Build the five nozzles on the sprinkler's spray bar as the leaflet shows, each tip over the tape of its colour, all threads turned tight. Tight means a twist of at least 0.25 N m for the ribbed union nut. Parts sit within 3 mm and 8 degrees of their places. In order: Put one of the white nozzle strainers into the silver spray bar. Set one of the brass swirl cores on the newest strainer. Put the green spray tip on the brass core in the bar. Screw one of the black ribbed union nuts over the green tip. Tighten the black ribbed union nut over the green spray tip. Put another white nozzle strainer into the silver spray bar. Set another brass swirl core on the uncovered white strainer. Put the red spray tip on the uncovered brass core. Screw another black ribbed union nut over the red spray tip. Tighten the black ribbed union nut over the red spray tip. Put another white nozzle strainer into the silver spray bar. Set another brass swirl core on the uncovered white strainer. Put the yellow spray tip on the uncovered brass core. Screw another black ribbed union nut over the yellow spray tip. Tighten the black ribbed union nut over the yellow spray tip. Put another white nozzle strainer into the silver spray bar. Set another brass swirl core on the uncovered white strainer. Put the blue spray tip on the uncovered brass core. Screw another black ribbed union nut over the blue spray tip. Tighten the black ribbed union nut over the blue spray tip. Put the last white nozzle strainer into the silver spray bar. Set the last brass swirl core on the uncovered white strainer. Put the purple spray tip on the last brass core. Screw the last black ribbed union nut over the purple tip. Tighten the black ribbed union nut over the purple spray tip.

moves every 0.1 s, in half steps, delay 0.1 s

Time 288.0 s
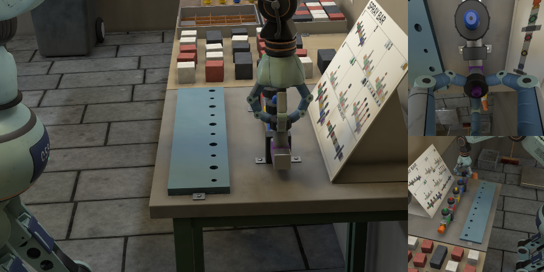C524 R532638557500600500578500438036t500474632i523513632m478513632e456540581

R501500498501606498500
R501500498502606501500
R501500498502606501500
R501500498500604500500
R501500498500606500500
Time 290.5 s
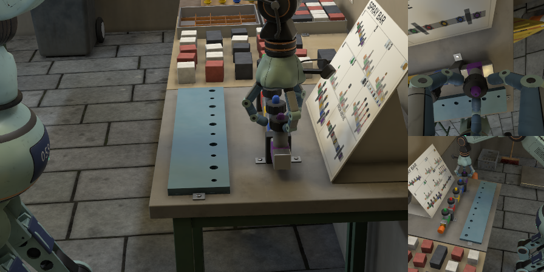C524 R532638557500600500440500420047t500469632i527515632m473516633e456540581

R500500500500392500500
R500500500500392500500
R500500500500392500500
R500500500500394500500
R500500500500392500500
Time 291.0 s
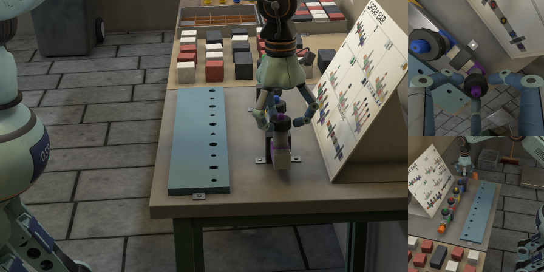C524 R532638557500600500536500407047t500469633i527515632m472516633e456540581

R500500500498392499500
R500500500498394499500
R500500500500394500500
R502500501500392500500
R500500500500392500500
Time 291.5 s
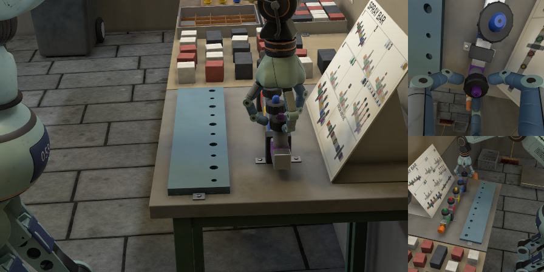C524 R532638557500600500598500481047t500469633i527515632m472516633e456540581

R500500500500394500500
R500500500500392500500
R500500500498392499500
R500500500498394499500
R500500500500394500500
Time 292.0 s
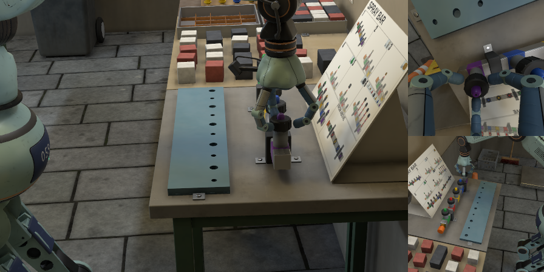C524 R532638557500600500567500574047t500469633i527515632m472516633e456540581

R500500500500392500500
R500500500498392499500
R500500500498394499500
R500500500500392500500
R500500500500392500500
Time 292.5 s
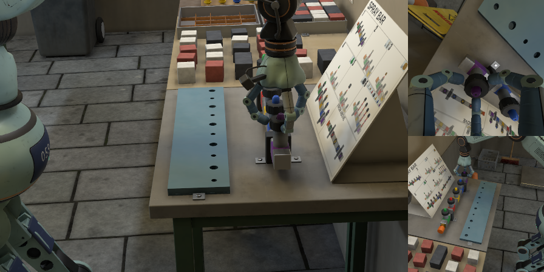C524 R533638557500600500474500596047t500469633i527515632m472516633e456540581

R500500500500392500500
R500500500498400499500
R500500500498438499500
R500500500500478500500
hold
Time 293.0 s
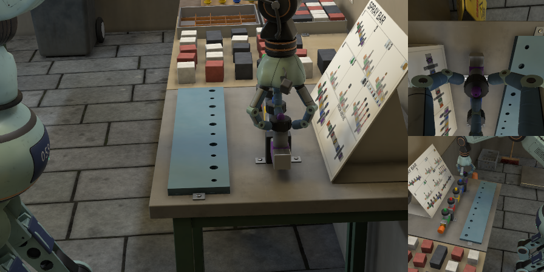C524 R533638557500600500413500549047t500469633i527515632m472516633e456540581

hold
R500500500500504500500t500504500i496498500m504497500
R500500500500514500500
R500500500500552500500i496498500m505497500
R500500500500590500500t500506500i496498500m501500500
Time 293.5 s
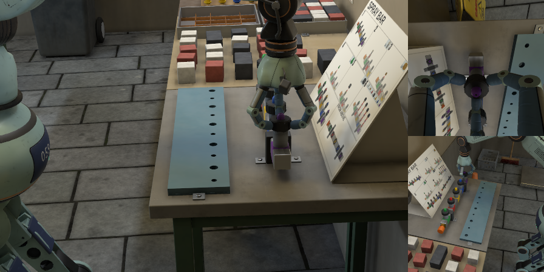C524 R533638557500600500418500557041t500472633i524514633m475514633e456540581

R500500500500608500500t500503500i500501500
R500500500502610501500t500503498i495498497m505496497
R499502502502610501500t500505497i491495495m510493495
R500502500500610500500t500508495i487493493m512491492
R502500501500610500500i488494494m511492494
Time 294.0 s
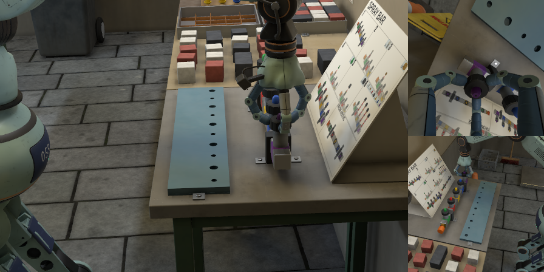C524 R532638557500600500504500600038t500474632i524513632m477514633e456540581

R502498501500610500500m511493494
R502498501500610500500
R502500501502610501500
R502498501502612501500
R502498499500610500500
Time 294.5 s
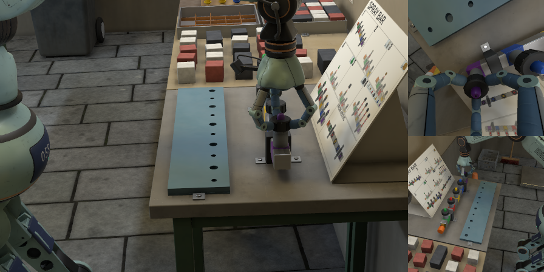C524 R532638557500600500588500547037t500474632i523513632m477514632e456540581

R502498499500612500500
R502498499501610498500
R502500499501610498500
R501500498500608500500
R501498498502610501500
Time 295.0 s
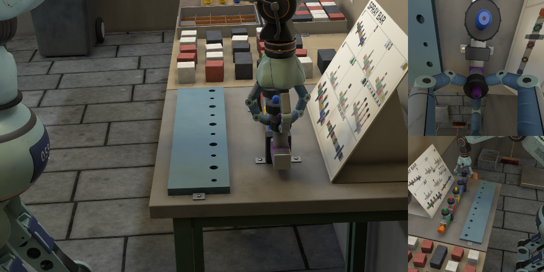C524 R532638557500600500585500447037t500474632i523512632m477514632e456540581

R502498499500610500500
R501498498500610500500
R501498498500612500500
R501500498500610500500
R501500498500610500500
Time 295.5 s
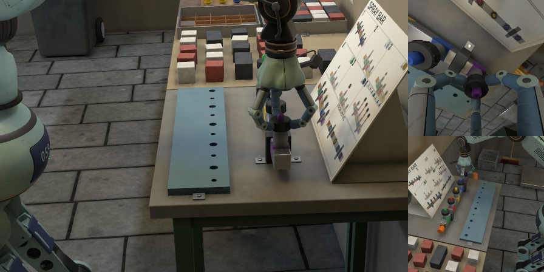C524 R532638557499600500498500400037t500473632i523512632m477513632e456541581

R501498498500612500500
R501498498500610500500
R501498498500610500500
R500498500501608498500
R500500500500610500500
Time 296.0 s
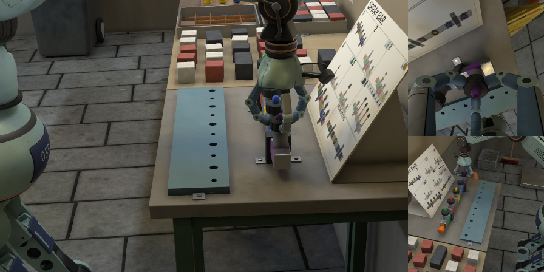C524 R533638557500600500412500452037t500474632i523513632m477513632e457541581

R501500498500602500500
R500498500500566500500
R500498500
hold
hold
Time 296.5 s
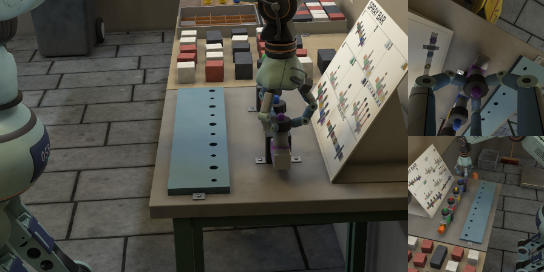C524 R532638557500600500400500509037t500474632i523513632m477514632e456541581

R500498500500492500500t500504498i494498497m506497497
R500498500500484500500t500501500i499500500m501500500
R500500500500478500500t500498500i502501500m499501500
R500500500500468500500t500496500i504501500m497502500
R500500500500438500500t500496500
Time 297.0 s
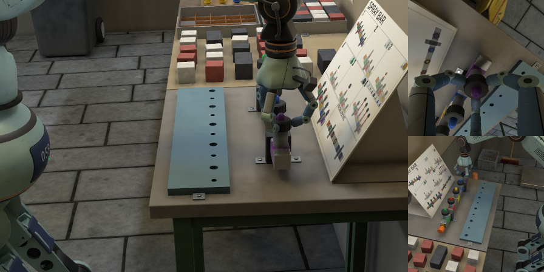C524 R533638557500600500400500496040t500472633i524514633m475514633e456541581

R500500500500410500500t500497500
R500500500500396500500i501501500
R500500500500394500500i501501500
R500500500500394500500
R500500500500392500500
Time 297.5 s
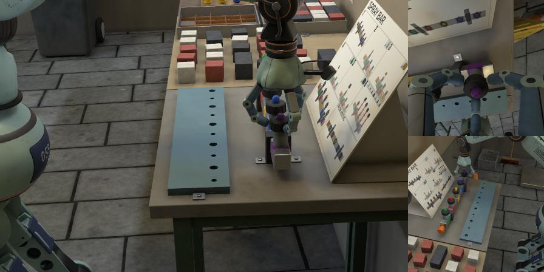C524 R533638557500600500439500420046t500469632i527515632m473515633e456541581

R498500499500392500500
R498500499498392499500
R500500500499394498500
R502500501500394500500
R500500500500392500500
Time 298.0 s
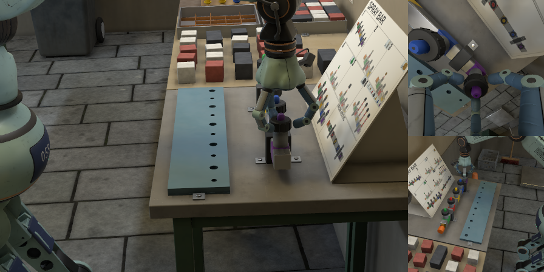C524 R532638557500600500536500407047t500469632i527515632m473515633e456540581

R500500500500392500500
R500500500500394500500
R500500500500392500500
R500500500498392499500
R500500500498392499500
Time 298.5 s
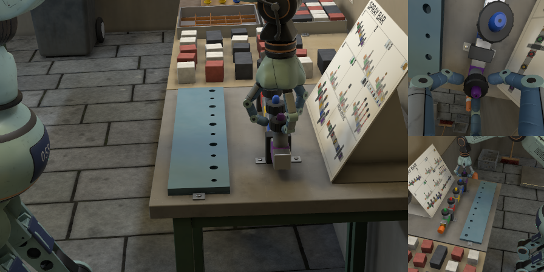C524 R532638557500600500598500481047t500469632i527515632m473515633e456541581

R500500500500392500500
R500500500500392500500
R500500500498392499500
R500500500498392499500
R500500500500392500500
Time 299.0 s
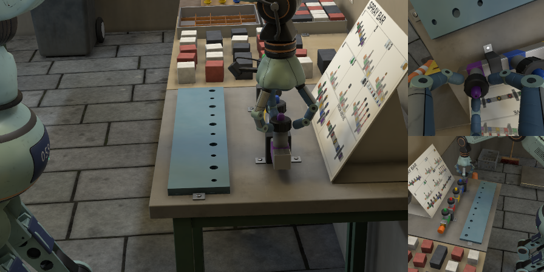C524 R532638557500600500567500574047t500469632i527515632m473515633e456540581

R500500500500394500500
R500500500498394499500
R500500500498392499500
R500500500500392500500
R500500500500392500500
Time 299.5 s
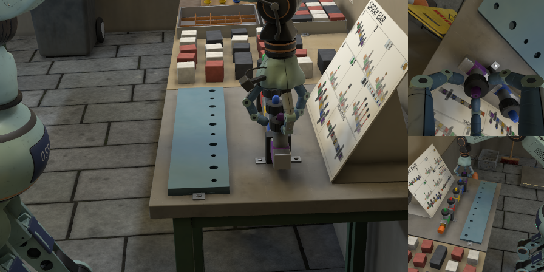C524 R532638557500600500473500596047t500469632i527515632m473515633e456540581

R500500500498394499500
R500500500498400499500
R500500500500438500500
R500500500500478500500
hold
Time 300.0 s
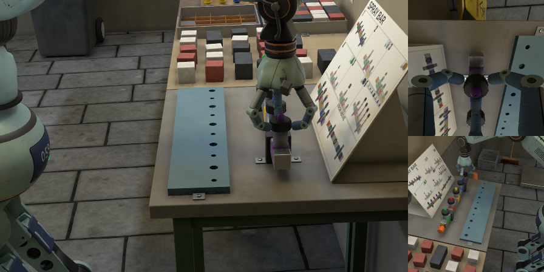C524 R532638557500600500413500549047t500469632i527515632m473515633e456541581

hold
R500500500500506500500t500504500i496498500m505498500
R500500500500516500500
R500500500500552500500i496498500m505497500
R500500500500588500500t500506500i496498500m500499500
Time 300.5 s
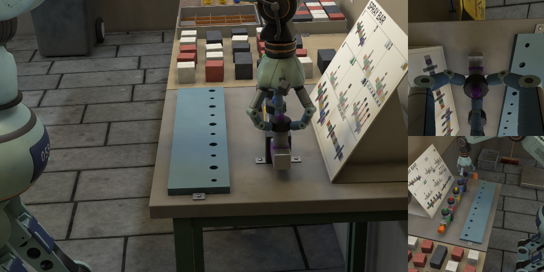C524 R532638557500600500418500557041t500472633i525514633m476515633e456540581

R501500498502606501500t500503499i497499499m503497498
R501500498502610501500t500507497i491495495m510493494
R502500501500612500500t500511493i485491490m516489489
R502500501500610500500t500512494i484490490m517489489
R500500500500610500500t500511494i484491490
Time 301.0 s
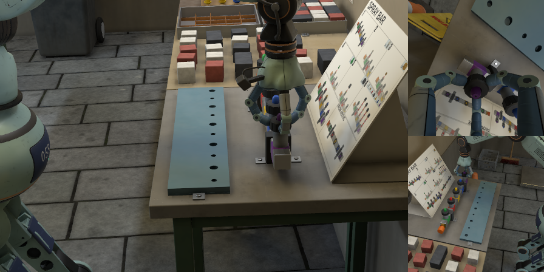C524 R532638557500600500504500600037t500474632i523513632m478514632e456541581

R500498500502610501500m515490490
R502498501502610501500
R502500501500610500500
R502498501501610498500
R500498500502610499500
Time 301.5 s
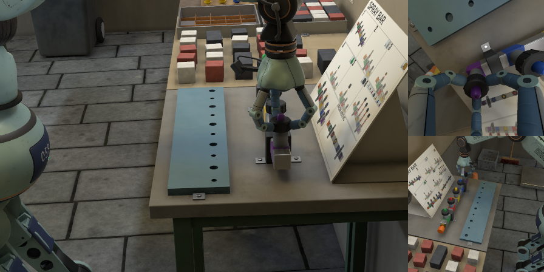C524 R532639557500600499588501547037t500474632i523513632m478514632e457541581

R501500498502612501500
R502500499500610500500
R502498499500610500500
R501498498501612498500
R501498498501610498500
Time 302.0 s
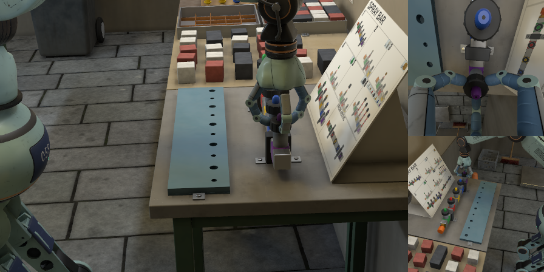C524 R532639557499600500585500447037t500473632i523512632m478513632e457541581

R501500498500610500500
R501498498500608500500
R501498498500610500500
R501498498500610500500
R501498498500612500500
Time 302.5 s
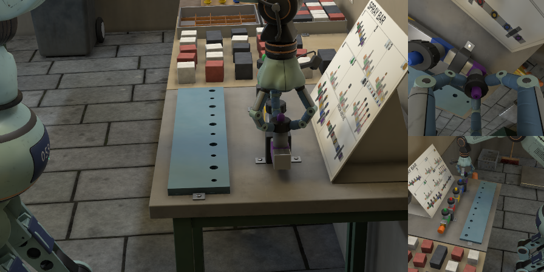C524 R532639557499600500497500400037t500473632i523512632m477513632e457541581

R500498500500610500500
R500500500500610500500
R501500498500610500500
R501498498500610500500
R500498500500612500500
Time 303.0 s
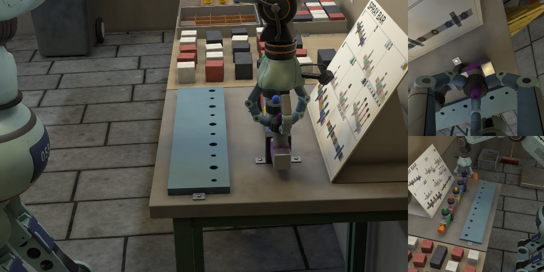C524 R532639557500600500412500452037t500473632i523513632m477513632e457541581

R500498500500602500500
R501498498500564500500
R502498499500522500500
hold
hold
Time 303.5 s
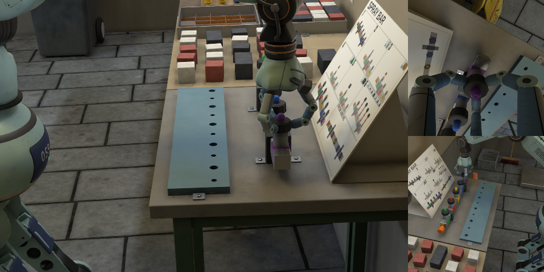C524 R532639557500600500401500510037t500474632i523513632m477514632e456541581

R500498500500492500500t500509495i488494493m512493493
R500498500500482500500t500503498i496498498m505497498
R500498500500476500500t500499500i501500500m500501500
R500498500500468500500t500496500i503501500m498502500
R500500500500438500500t500495500i504501500m497502500
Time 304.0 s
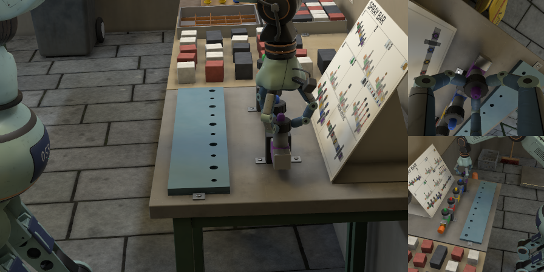C524 R532639557500600500400500496039t500473632i523514632m475514633e456541581

R500500500500408500500
R500500500498396499500i502501500
R500500500498394499500i501501500
R500500500500392500500
R500502500500390500500
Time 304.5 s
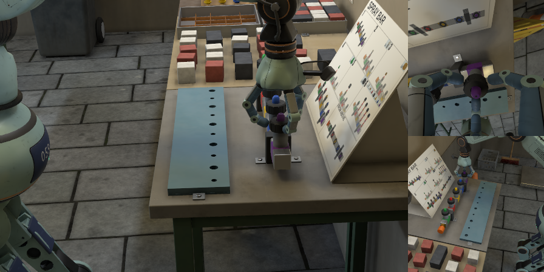C524 R533639557500600500439500421047t500468632i527516632m473516633e456540581

R500502500500392500500
R500500500498392499500
R500498500498392499500
R500500500500394500500
R500500500500392500500
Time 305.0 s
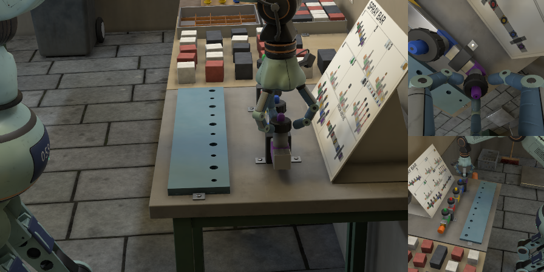C524 R533639557500600500536500407047t500468632i527516632m473516633e456540581

R500500500500392500500
R500500500500392500500
R500500500498394499500
R500500500498392499500
R500500500500392500500
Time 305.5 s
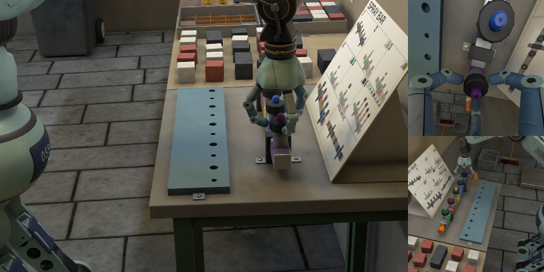C524 R533639557500600500598500482047t500468632i527516632m473516633e456541581

R500500500500394500500
R500500500498392499500
R500500500498392499500
R500500500500392500500
R500500500500392500500
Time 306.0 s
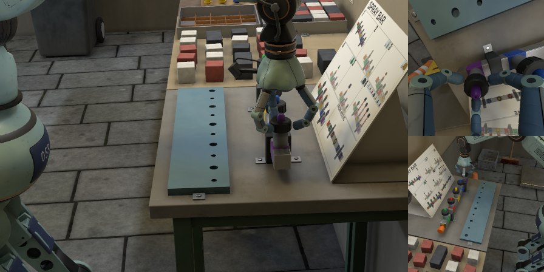C524 R532639557500600500568500573047t500468632i527516632m473516633e456540581

R500500500498392499500
R500500500498392499500
R500500500498392499500
R500500500500392500500
R500500500500392500500
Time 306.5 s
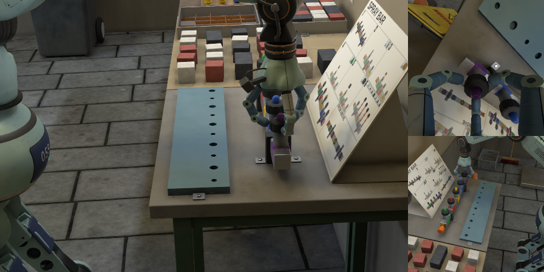C524 R532639557500600500473500596047t500468632i527516632m473516633e456541581

R500500500498394499500
R500500500498400499500
R500500500500438500500
R500500500500478500500
hold
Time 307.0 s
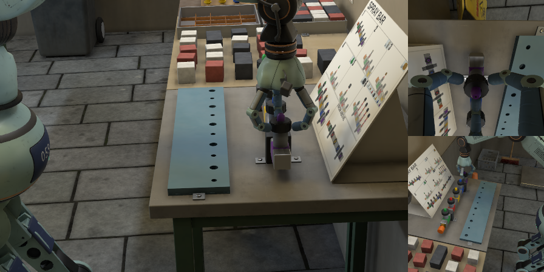C524 R532639557500600500413500549047t500468632i527516632m473516633e456541581

R500500500500500500500
hold
Rt500504500i496498500m505497500
R500500500500504500500
R500500500500516500500i496498500
R500500500500552500500t500506500i496497500m500500499
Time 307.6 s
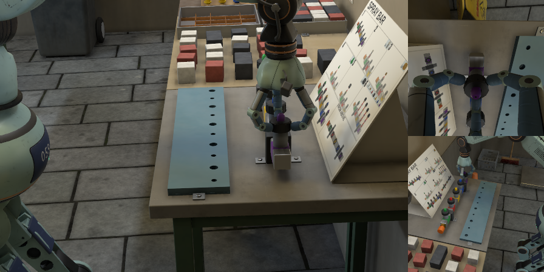C524 R532639557500600500414500551041t500471632i524514632m476514633e456541581

R500500500500590500500t500503500i501500500m499500499
R500500500500606500500t500504498i494497497m507495496
R500500500502608501500t500508495i488493492m514491492
R500500500502610501500t500512493i482491489m518489489
R500500500500610500500t500511494m517490490
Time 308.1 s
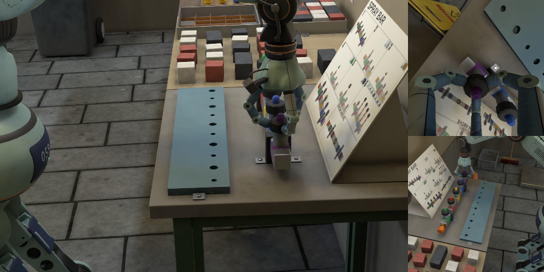C524 R532639557500600500483500598037t500474632i523513632m477514632e456541581

R500498500500612500500
R502498501502610501500i484492491
R502498501502610501500
R502498501500608500500
R502498501500610500500
